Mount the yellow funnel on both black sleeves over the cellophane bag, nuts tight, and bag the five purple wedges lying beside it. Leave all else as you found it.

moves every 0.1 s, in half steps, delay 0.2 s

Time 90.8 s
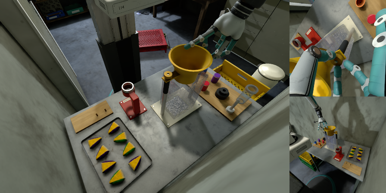C554 R562589368466594493547511412031t500476645i606466635m514519645r486519645l393465634e517467419

R500438492496496494500t500501500i501499499r501499500
R496434484494510488500
R484444470494528480500l496499496
R474460460494540476500m499500500
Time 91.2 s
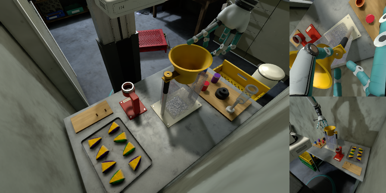C554 R562581367468594491551509414042t500471646i613464629m517523646r482524647l392465633e514463421

R464474454494546474500l497499498
R460482454496550474500
R458488454498552474500l496499496
R456492454500552476500
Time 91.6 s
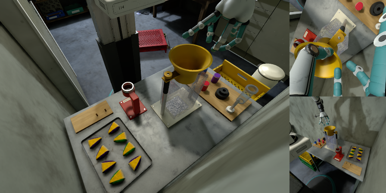C554 R558572359482598493527498404041t500472647i613463629m516523646r483523647l391465633e504457421

R456494454502550476500
R456496454504550476500
R456498454504552476500
R456498454506552476500
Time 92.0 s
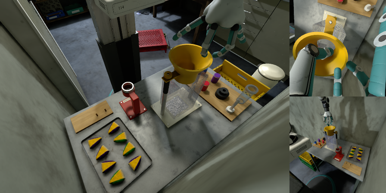C554 R550571348499600497487497401041t500472647i613463629m516523646r483523647l388464629e496455419

R458500456510550476500
R458502458512550476500
R458506460514550478500
R458510462514550478500
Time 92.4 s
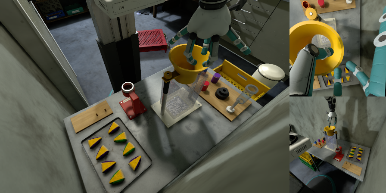C554 R542570338516599500451508413041t500472647i613463629m516523646r483523647l387463629e489455414

R460516464516548476500
R462518466518548476500
R462518466520548476500
R462520468520546474500
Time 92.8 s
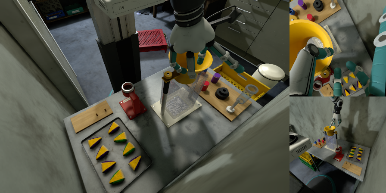C554 R534573330533594501425527439041t500472647i613463629m516523646r483523647l387463629e484457409

R462522468522544474500
R462524470524544474500
R464526470524544474500
R462528470526542472500
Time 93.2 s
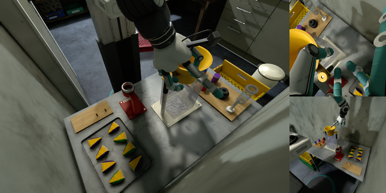C554 R527577322551586501417549474041t500472647i613463629m516523646r483523647l387463629e478461401

R460530468526540470500
R460536466524540468500
R456552464518538464500
R454568464512534462500
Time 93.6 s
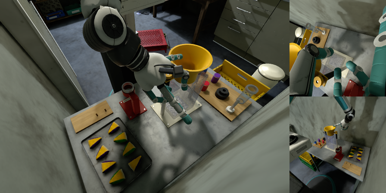C554 R519583315568574498427567511041t500472647i613463629m516523646r483523647l387463629e471468392

R460574468502526464500
R472570476494520470500
R494554492494514478500
R518534510496508486500
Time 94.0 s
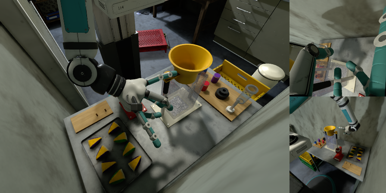C554 R510596306583554486453582534041t500472647i613463629m516523646r483523647l387463629e462483380

R542514524
R550504538
R520498568498500500500
R480498588
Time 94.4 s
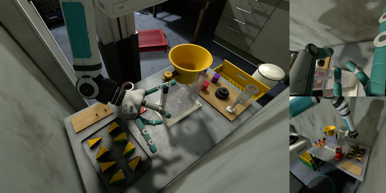C554 R513605307588543479465587534041t500472647i613463629m516523646r483523647l387463629e462492375

R460498560
R462502532l490502493
R458500514l482506490
R456498506l478506487
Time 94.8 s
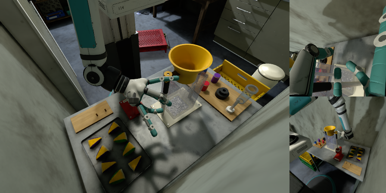C554 R513605318587544477466587536041t500472647i613463629m516523646r483523647l407457641e461486378

R456498498l476506486
R460500488l474506484
R492500456l475505483
R536498428l478502481
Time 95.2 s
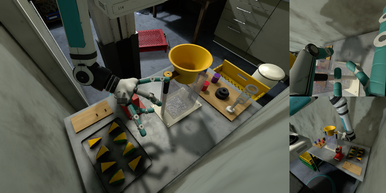C554 R504605317587544477466587536041t500472647i613463629m516523646r483523647l406460641e456486379

R578500456l497499497
R594500502l504498503
R562496518l507498506
R520496512
